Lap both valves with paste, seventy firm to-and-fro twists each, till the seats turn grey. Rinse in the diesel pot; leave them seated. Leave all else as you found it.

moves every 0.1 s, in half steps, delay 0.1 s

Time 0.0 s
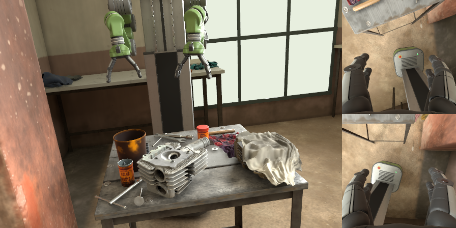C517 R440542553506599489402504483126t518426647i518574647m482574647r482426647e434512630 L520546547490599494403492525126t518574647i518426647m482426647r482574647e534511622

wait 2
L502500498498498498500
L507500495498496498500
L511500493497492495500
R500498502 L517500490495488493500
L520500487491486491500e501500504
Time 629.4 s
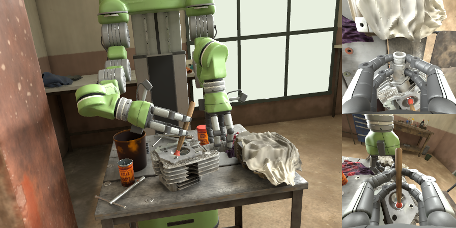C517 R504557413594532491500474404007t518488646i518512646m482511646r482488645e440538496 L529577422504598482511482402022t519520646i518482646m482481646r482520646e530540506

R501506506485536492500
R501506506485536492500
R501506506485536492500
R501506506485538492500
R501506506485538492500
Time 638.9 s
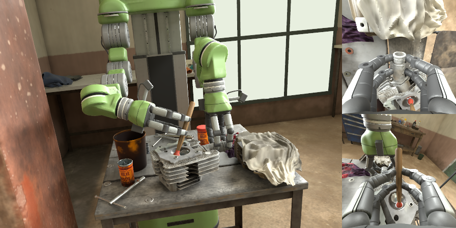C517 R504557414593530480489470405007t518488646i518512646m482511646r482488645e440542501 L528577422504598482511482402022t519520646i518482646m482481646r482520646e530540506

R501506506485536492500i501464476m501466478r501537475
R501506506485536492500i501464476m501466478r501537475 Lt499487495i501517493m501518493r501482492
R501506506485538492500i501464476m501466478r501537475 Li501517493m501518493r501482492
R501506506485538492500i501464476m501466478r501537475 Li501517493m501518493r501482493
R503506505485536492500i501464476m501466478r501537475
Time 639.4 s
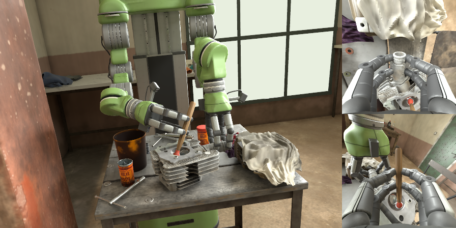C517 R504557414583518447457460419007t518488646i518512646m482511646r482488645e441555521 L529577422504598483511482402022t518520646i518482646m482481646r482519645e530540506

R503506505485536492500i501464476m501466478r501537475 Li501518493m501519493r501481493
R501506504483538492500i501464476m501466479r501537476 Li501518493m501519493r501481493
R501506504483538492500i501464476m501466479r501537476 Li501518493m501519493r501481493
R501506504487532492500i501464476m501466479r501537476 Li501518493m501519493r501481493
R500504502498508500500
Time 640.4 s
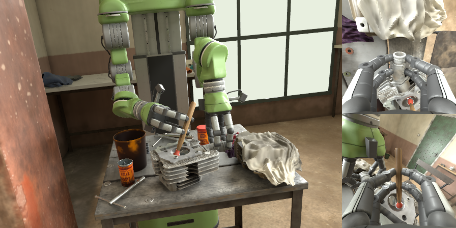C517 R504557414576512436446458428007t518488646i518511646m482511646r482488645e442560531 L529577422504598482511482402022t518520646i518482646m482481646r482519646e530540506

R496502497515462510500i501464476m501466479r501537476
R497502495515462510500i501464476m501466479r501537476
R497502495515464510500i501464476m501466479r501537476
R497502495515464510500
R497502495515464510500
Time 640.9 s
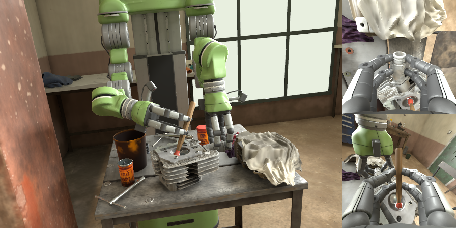C517 R504557414591526467476465409007t518488646i518512646m482511645r482488645e440551513 L529577422504598482511482402022t518520646i518482646m482481646r482519646e530540506

R497502495515462510500
R497502495515462510500
R499502496513468510500
R498504500501494504500
R499504506490520497500
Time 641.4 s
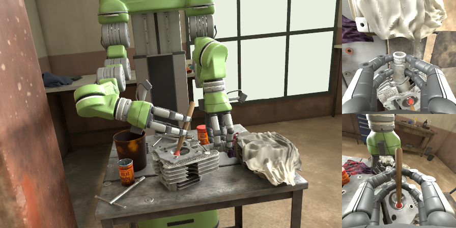C517 R504557413594534498506476403007t518488646i518512646m482511645r482488645e440534492 L529577422504598482511482402022t518520646i518482646m482481646r482520646e530540506

R499506510487532494500
R499506508485536492500i501464476m501466478r501537475
R501506506485536492500i501464476m501466478r501537475
R501506506485538492500i501464476m501466478r501537475
R501506506485538492500i501464476m501466478r501537475
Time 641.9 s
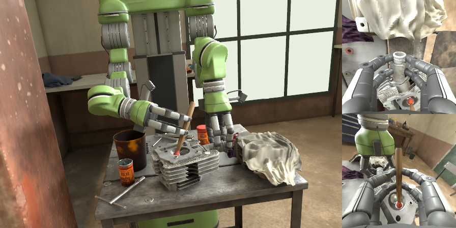C517 R504557414591526466476465409007t518488646i518512646m482511646r482488645e440548509 L529577422504598483511482402022t518520646i518482646m482481646r482520646e530540506

R501506506485536492500i501464476m501466478r501537475
R501506506485536492500i501464476m501466478r501537475
R503506506485538492500i501464476m501466478r501537475
R503506505485538492500i501464476m501466478r501537475
R503506505483536492500i501464476m501466479r501537476
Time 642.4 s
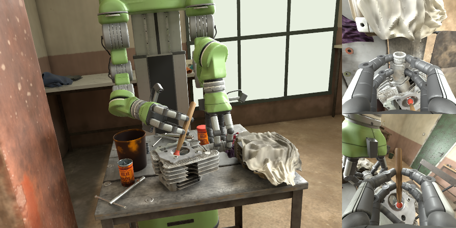C517 R504557414575513435445457428007t518488646i518511646m482511646r482488645e442558528 L529577422504598482511482402022t518520646i518482646m482481646r482520646e530540506

R501506504483536492500i501464476m501466479r501537476
R501506504485536492500i501464476m501466479r501537476
R501506504491524495500i501464476m501466479r501537476
R500504502i501464476m501466479r501537476
Ri501464476m501466478r501537475
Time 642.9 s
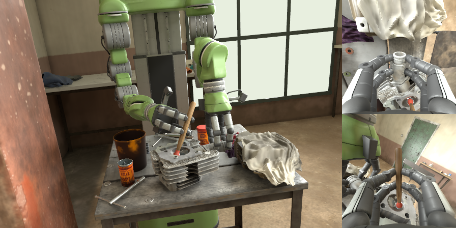C517 R504558414556500417426455450007t518488646i518512646m482511646r482488645e443562539 L529577422504598482511482402022t518520646i518482646m482481646r482520646e530540506

Ri501464476m501466479r501537476
R498504502502498502500i501464476m501466479r501537476
R498502500507486505500i501464476m501466479r501537476
R496502497511472508500i501464476m501466479r501537476
R494502497513464508500i501464476m501466478r501537475
R494502497515464508500i501464476m501466479r501537476
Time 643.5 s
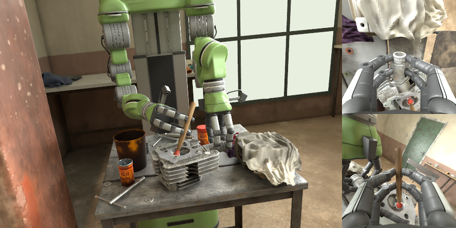C517 R504557414564505423433455441007t518488646i518512646m482511646r482488645e443561536 L529577422504598482511482402022t518520646i518482646m482481646r482520646e530540506

R494502497515464510500i501464476m501466479r501537476
R496502497515462510500i501464476m501466479r501537476
R496502497515462510500i501464476m501466479r501537476
R497502495515464510500i501464476m501466479r501537476
R497502495517464510500i501464476m501466479r501537476
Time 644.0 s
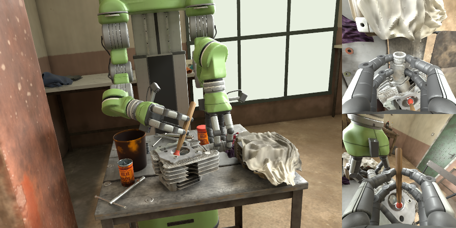C517 R504557414585519451461460417007t518488646i518512646m482511646r482488645e441555521 L529577422504598482511482402022t518520646i518482646m482481646r482519646e530540506

R497502495517462510500i501464476m501466479r501537476
R497502495515462510500i501464476m501466479r501537476
R497502495515464510500i501464476m501466479r501537476
R497502495515464510500i501464476m501466479r501537476
R498502498511468508500i501464476m501466479r501537476
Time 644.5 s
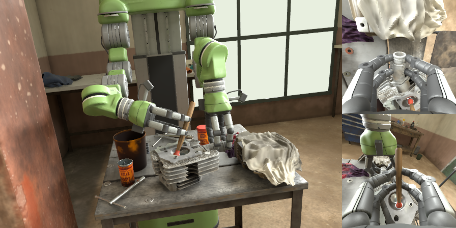C517 R504557413594531485494471404007t518488646i518512646m482511646r482488645e440542500 L529577422504598482511482402022t518520646i518482646m482481646r482520646e530540506

R498504502502492502500i501464476m501466479r501537476
R499504504492520499500i501464476m501466479r501537476
R499506508487534494500i501464476m501466479r501537476 Lt501487495i499517493m499518493r499481493
R501506508485536492500i501464476m501466479r501537476
R501506506485536492500i501464476m501466478r501537476 Li499517493m499518493r499481493
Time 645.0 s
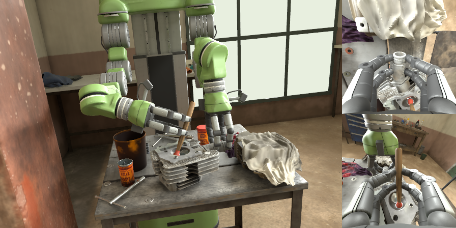C517 R504557414594531484493471405007t518488646i518512646m482511646r482488645e440542501 L529577422504598482511482402022t518520646i518482646m482481646r482520646e530540506

R501506506485536492500i501464476m501466478r501537476 Li499518493m499518493r499481493
R501506506483538492500i501464476m501466478r501537476 Li499518493m499518493r499481493
R501506506485538492500i501464476m501466479r501537476 Li499518493m499518493r499481493
R501506506485536492500i501464476m501466479r501537476 Li499518493m499518493r499481493
R503506505485536492500i501464476m501466478r501537476 Li499517493m499518493r499481493
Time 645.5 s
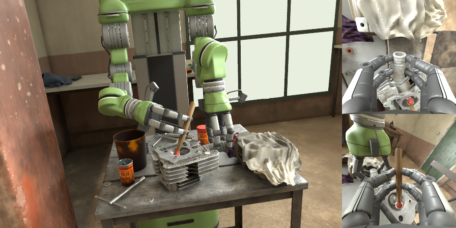C517 R504557414586521453463461416007t518488646i518512646m482511646r482488645e441555521 L529577422504598483510482402022t519520646i518482646m482481646r482519646e530540506

R503506505485538492500i501464476m501466478r501537476 Li499518493m499518493r499481493
R503506505485538492500i501464476m501466478r501537476 Li499518493m499518493r499481493
R501506504485536492500i501464476m501466478r501536476 Li499518493m499518493r499481493
R501506504487532492500i501464476m501466478r501536476 Li499517493m499518493r499481493
R500504502496508499500i501464476m501466478r501537476 Li499517493m499518493r499481493
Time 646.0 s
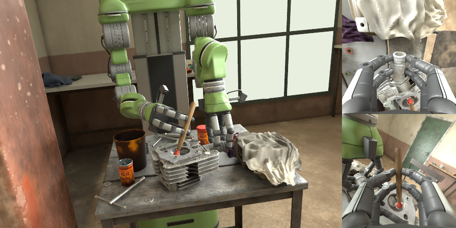C517 R504557414564505423433455441007t518488646i518511646m482511646r482488645e443561536 L529577422504598482510482402022t519520646i518482646m482481646r482520646e530540506

R496502499507480505500i501464476m501466478r501537476 Li499517493m499518493r499481493
R494502497513468508500i501464476m501466478r501536476 Li499517494m499518493r499481493
R494502497515464508500i501464476m501466478r501536476 Li499518493m499518493r499481493
R494502497515464510500i501464476m501466479r501536476
R494502497515464510500i501464476m501466479r501536476
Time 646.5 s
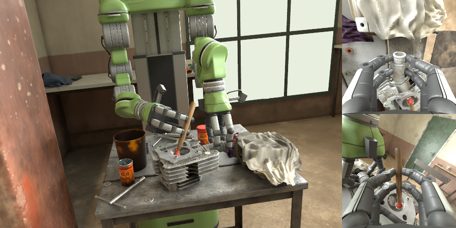C517 R504557414574511433443457430007t518488646i518511646m482511645r482488645e442560531 L528577422504598482510482402022t519520646i518482646m482481646r482520646e530540506

R496502497515464510500i501464476m501466479r501536476 Li499517493m499518493r499481493
R496502497515462510500i501464476m501466479r501536476
R497502495515462510500i501464476m501466479r501536476
R497502495515464510500i501464476m501466479r501536476
R497502495515464510500i501464476m501466479r501537476
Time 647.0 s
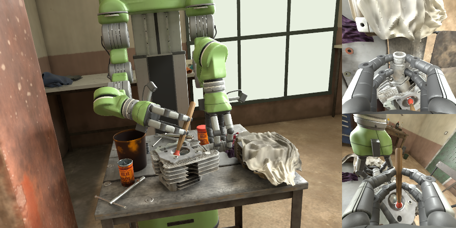C517 R504557414590524464473464411007t518488646i518512646m482511645r482488645e440551513 L529577422504598482510482402022t519520646i518482646m482481646r482519646e530540506

R497502495515462510500i501464476m501466479r501537476
R497502495515462510500i501464476m501466479r501537476
R498502498513468510500i501464476m501466479r501537476
R498504502503494505500i501464476m501466479r501537476
R499504506492520497500i501464476m501466479r501537476
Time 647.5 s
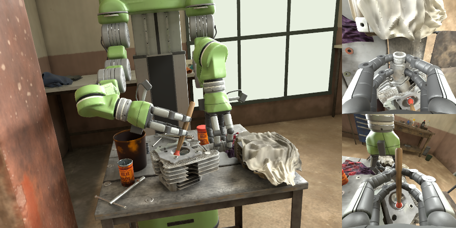C517 R504557413594533495504475403007t518488646i518512646m482511645r482488645e440534492 L529577422504598482511482402022t519520646i518482646m482481646r482519646e530540506

R499506508485534494500i501464476m501466479r501537476
R499506508485536494500i501464476m501466478r501536476
R501506506485536492500i501464476m501466478r501537476
R501506506485536492500i501464476m501466478r501537476
R501506506485536492500t499524487i501464476m501466479r501537476
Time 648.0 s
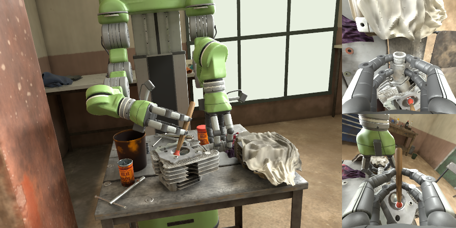C517 R504557414591527470479466408007t518488646i518512646m482511645r482488645e440548509 L528577422504598482510482402022t519520646i518482646m482481646r482519646e530540506

R501506506485538492500i501464476m501466479r501537476
R501506506485538492500i501464476m501466478r501536476
R503506505485536492500i501464476m501466478r501537476
R503506505483538492500i501464476m501466478r501536476
R501506504483538492500i501464476m501466479r501536476
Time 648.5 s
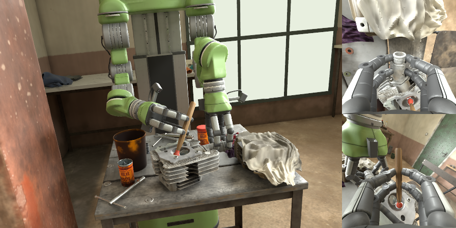C517 R504557414579515441451459423007t518488646i518511646m482511646r482488645e442558528 L528577422504598482510482402022t519520646i518482646m482481646r482519646e530540506

R501506504485536492500i501464476m501466479r501536476
R501506504487534492500i501464476m501466479r501537476
R501506504491522495500i501464476m501466479r501536476
R500504502496510499500i501464476m501466478r501536476
Ri501464476m501466478r501536476
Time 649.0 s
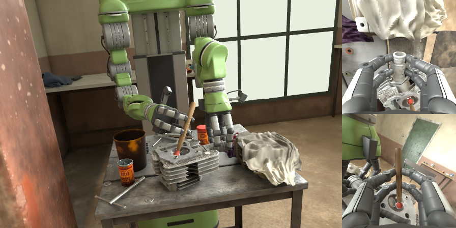C517 R504557414557500418427455449007t518488646i518512646m482511646r482488645e443562538 L529577422504598482510482402022t519520646i518482646m482481646r482519646e530540506

Ri501464476m501466479r501537476
R498504502500498500500
R496504499506486503500
R496502497511472508500
R494502497515466510500
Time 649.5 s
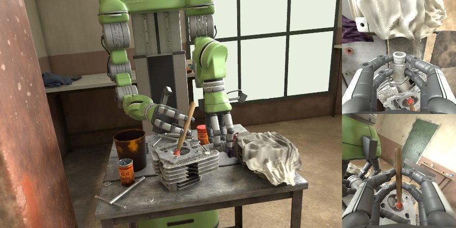C517 R504558414558501418427455448007t518488646i518511646m482511646r482488645e443562537 L529577422504598482510482402022t519520646i518482646m482481646r482519646e530540506

R494502497515464510500
R494502497515462510500
R494502497515462510500
R496502497515464510500
R496502497515464510500
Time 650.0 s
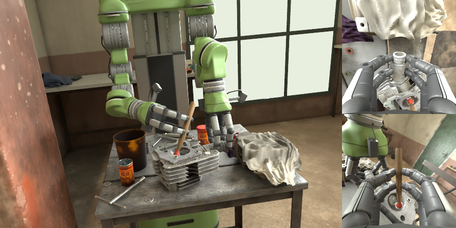C517 R504557414580515442452458423007t518488646i518512646m482511645r482488645e441557524 L528577422504598482511482402022t519520646i518482646m482481646r482519646e530540506

R497502495515464510500
R497502495515464510500
R497502495515462510500
R497502495515462510500
R497502495515464510500
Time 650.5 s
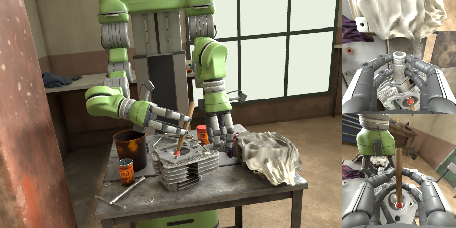C517 R504557414593529477487469406007t518488646i518512646m482511645r482488645e440545504 L528577422504598482511482402022t519520646i518482646m482481646r482519646e530540506

R498502498513468510500
R498504502501492504500
R499506504490520497500
R499506508487534494500
R499506508485536494500
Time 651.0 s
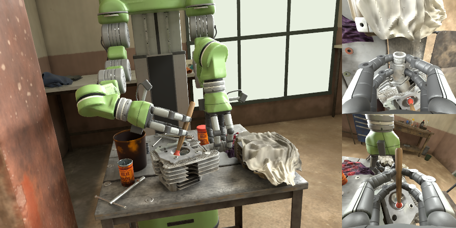C517 R504557413594532491500473404007t518488646i518512646m482511645r482488645e440538496 L529577422504598482510482402022t519520646i518482646m482481646r482519646e530540506

R501506506485536492500
R501506506485536492500
R501506506485538492500
R501506506485538492500
R501506506483536492500
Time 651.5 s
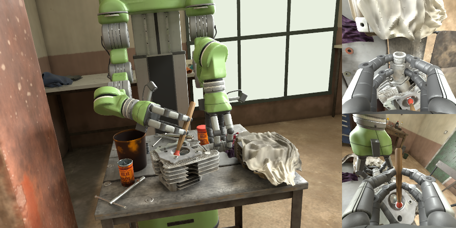C517 R504557414588523460470463412007t518488646i518512646m482511646r482488645e441553517 L528577422504598482511482402022t519520646i518482646m482481646r482519646e530540506

R503506505483536492500
R503506505485538492500
R501506504485538492500
R501506504485538492500
R501506504487532494500
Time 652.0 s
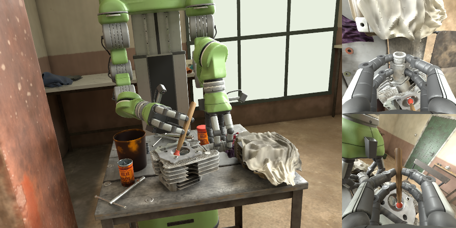C517 R504557414571509430440456433007t518488646i518511646m482511646r482488645e442561534 L528577422504598482511482402022t519520646i518482646m482481646r482520646e530540506

R500504502496506499500
R496502499507480505500
R494502499513468508500
R494502497515464508500
R494502497515464510500
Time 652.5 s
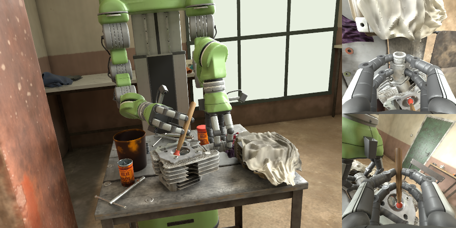C517 R504557414569508428438456435007t518488646i518511646m482511646r482488645e442561534 L529577422504598482511482402022t519520646i518482646m482481646r482519646e530540506

R494502497515464510500
R496502497515464510500
R496502497515462510500
R497502495515462510500
R497502495515464510500
